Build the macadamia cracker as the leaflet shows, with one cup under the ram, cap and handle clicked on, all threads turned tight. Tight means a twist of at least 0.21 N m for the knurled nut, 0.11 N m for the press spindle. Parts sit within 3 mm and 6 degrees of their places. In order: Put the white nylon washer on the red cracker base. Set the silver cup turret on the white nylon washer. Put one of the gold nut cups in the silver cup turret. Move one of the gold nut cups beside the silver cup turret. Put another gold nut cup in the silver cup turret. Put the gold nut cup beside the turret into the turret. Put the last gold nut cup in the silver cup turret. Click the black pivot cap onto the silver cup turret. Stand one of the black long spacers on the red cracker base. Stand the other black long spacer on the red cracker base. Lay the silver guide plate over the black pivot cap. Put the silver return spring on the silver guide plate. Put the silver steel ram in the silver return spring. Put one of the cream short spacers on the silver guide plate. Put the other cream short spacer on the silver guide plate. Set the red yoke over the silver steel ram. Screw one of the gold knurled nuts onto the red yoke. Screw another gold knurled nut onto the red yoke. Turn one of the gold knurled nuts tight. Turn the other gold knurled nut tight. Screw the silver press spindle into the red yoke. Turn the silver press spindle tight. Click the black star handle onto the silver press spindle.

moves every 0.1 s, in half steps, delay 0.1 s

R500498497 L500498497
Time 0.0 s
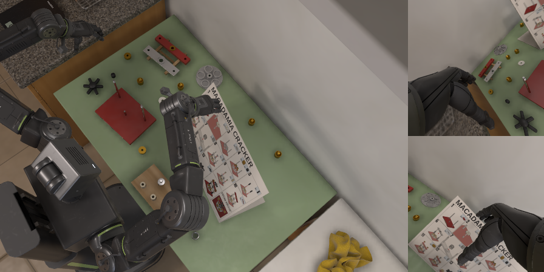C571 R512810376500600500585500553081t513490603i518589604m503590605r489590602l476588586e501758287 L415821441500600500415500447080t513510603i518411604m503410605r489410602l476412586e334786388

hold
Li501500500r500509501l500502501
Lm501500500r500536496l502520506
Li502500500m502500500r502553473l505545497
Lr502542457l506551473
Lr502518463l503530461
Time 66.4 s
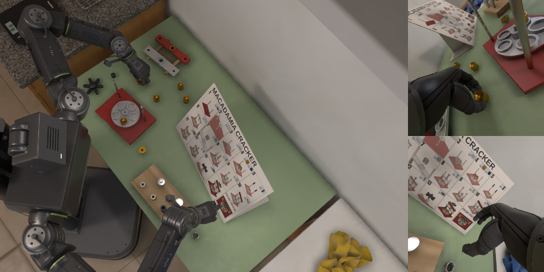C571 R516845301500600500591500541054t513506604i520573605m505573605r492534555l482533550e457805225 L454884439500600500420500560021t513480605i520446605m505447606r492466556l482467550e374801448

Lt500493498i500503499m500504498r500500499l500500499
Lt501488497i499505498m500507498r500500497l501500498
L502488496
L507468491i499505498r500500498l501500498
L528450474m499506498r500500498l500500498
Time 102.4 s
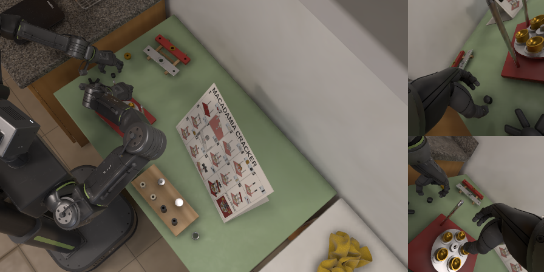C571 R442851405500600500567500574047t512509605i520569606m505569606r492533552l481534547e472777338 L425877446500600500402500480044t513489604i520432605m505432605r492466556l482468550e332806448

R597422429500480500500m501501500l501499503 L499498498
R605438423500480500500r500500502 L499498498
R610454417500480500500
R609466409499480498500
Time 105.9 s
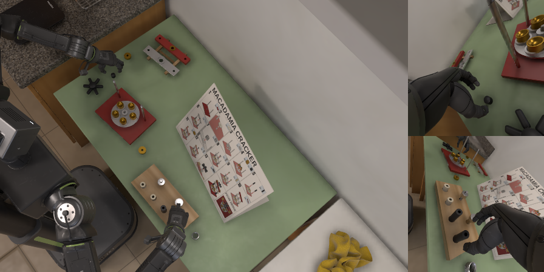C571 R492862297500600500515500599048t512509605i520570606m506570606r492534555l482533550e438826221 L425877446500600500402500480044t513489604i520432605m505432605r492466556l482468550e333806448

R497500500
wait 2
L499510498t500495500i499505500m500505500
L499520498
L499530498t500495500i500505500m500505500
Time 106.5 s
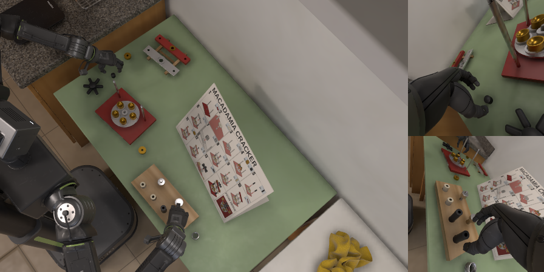C571 R492862297500600500515500599048t512509605i520570606m506570606r492534555l482533550e438826221 L425877446500600500402500480042t513488604i520433605m505433605r492466556l482468550e333806448

L497532500t500496500i500505500m500505500
L497530500i500505500m500505500
L499526498t500497500i500505500m500505500
L499520498t500497500i500505500m500505500
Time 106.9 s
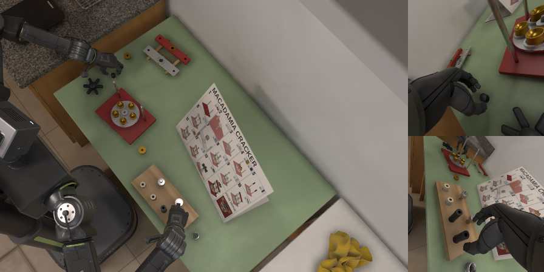C571 R492862297500600500515500599048t512509605i520570606m506570606r492534555l482533550e438826221 L425882446500600500402500480030t513483604i520440605m505440605r492466556l482468550e334809448

L499512498t500497500i500505500m500505500
Lt500497500i500505500m500505500
Lt500496500i500505500m500505500
Li500505500m500505500
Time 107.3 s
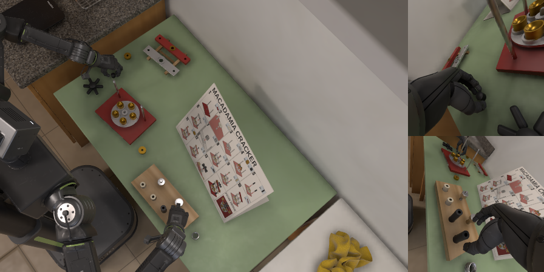C571 R492862297500600500515500599048t512509605i520570606m506570606r492534555l482533550e438826221 L425885446500600500402500480020t513479604i520447605m505446605r492466556l482468550e334810448

Lt499496500i500505500m500505500
Lt499496500i500505500m500505500
Lt500499500i500501500m500501500
Lt501494499i499503499m500502499r500500499
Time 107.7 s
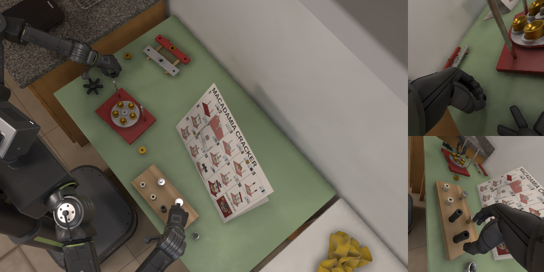C571 R492862297500600500515500599048t512509605i520570606m506570606r492534555l482533550e438826221 L425885446500600500402500480013t512477605i520451606m505451606r492466556l482468550e334810448

Lt502488496i499505497m500504497r500500497l500500498
L500490497t502484495i498507497m499507496l501500498
L505472496
L524452485502502499500i498509497r500500498l501499498
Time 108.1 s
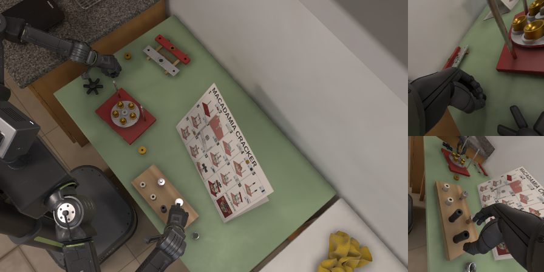C571 R492862297500600500515500599048t512509605i520570606m506570606r492534555l482533550e438826221 L425885446500600500402500480011t513475604i520451605m505452605r492466553l482467548e334810448

L552438466500504500500t501486496m500507497r500500498
L578432448500506500500r500500498l500500498
L596434437500506500500
L598436428r500500498l500500498e600462499
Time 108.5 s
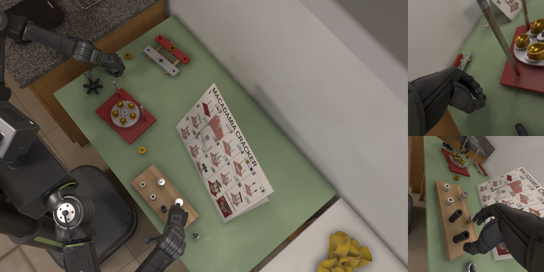C571 R491862297500600500515500599048t512509605i520570606m506570606r492534555l482533550e438826221 L432876442500600500402500481010t513475604i520452605m505452605r492466551l483467546e339806449

L589438415e602462493
L567446399e592466488
L539458383500496500500t500485496i499508497r500499498l500499499e576474488
R497498500 L504476376500494500500e559486488
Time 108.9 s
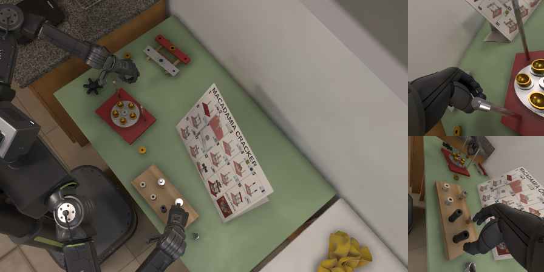C571 R492862297500600500515500599048t512509605i520570606m506570606r492534555l482533550e438826221 L447867429500600500401500483010t513475604i520452605m505452605r492466549l482467545e355800448

L474494379e540498493
L456512395e525508496
L453526415499498498500e519514498
L462532441r499499499l500499499e516520501
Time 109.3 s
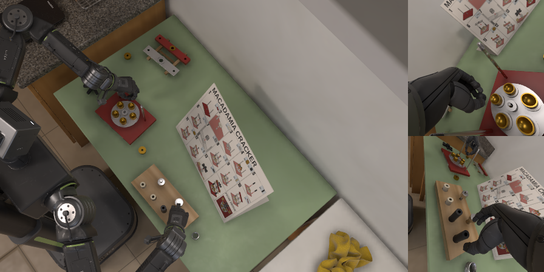C571 R492862297500600500515500599048t512509605i520570606m506570606r492534555l482533550e438826221 L446864410499600500402500480010t513475604i520452605m505452605r492465548l482466544e363799447

L476532465
L488524484
hold
L496506498
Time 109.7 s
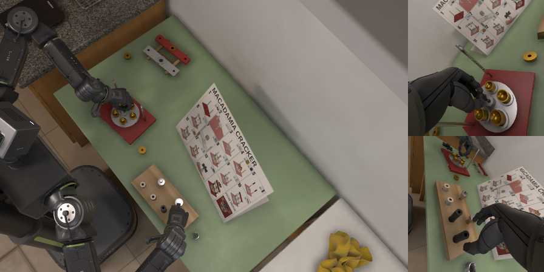C571 R492862297500600500515500599048t512509605i520570606m506570606r492534555l482533550e439826221 L442869402500600500402500480010t513475604i520452605m505452605r491465547l482465543e366802447

hold
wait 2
L496500501
L496502501
L496506501
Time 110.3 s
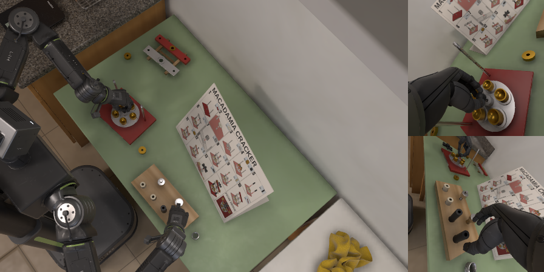C571 R492862297500600500515500599048t512509605i520570606m506570606r492534555l482533550e438826221 L441870402500600500402500480010t513475604i520452605m505452605r491465547l482465543e366803447

L496508501
L497512500
L497512500
L497512500
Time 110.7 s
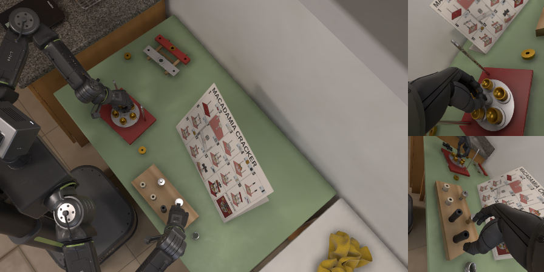C571 R492862297500600500515500599048t512509605i520570606m506570606r492534555l482533550e438826221 L441872402500600500402500480010t513475604i520452605m505452605r491465547l482465543e366804447

L498508501
hold
hold
L497500500
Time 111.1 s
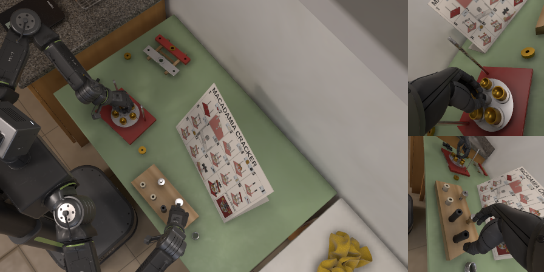C571 R492862297500600500515500599048t512509605i520570606m506570606r492534555l482533550e438826221 L441873402500600500402500480010t513475604i521452605m505452605r491465547l482465543e366805447

Lt502485495i498508497m500506498r500499500
hold
hold
L497504500t502479492i497512495m499510495
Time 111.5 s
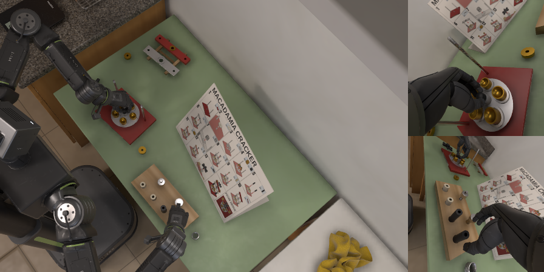C571 R492862297500600500515500599048t512509605i520570606m506570606r492534555l482533550e438826221 L441874402500600500402500480010t513475604i520452605m505452606r491464547l482465543e366805447

L497508500t502478492i497513495m499511495
L497510500t502478491m500511494
L497510500m500510495
L497514500
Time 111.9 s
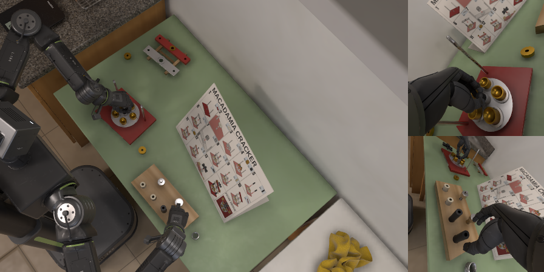C571 R492862297500600500515500599048t512509605i520570606m506570606r492534555l482533550e438826221 L441874402500600500402500480009t513475604i521452605m505452605r491464547l482465543e366806447

L497516500
L496516501
L496516501
hold
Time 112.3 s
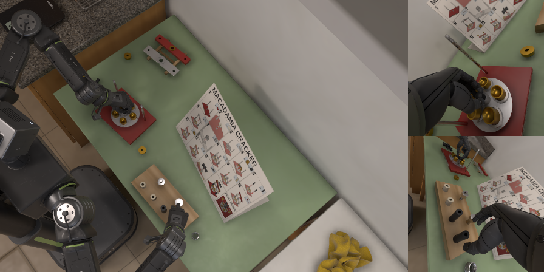C571 R492862297500600500515500599048t512509605i520570606m506570606r492534555l482533550e439826222 L441875402501600500402501480009t513474604i521452605m504453605r491464547l482465543e366806447

hold
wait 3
L497506500
L497502500
L498498501
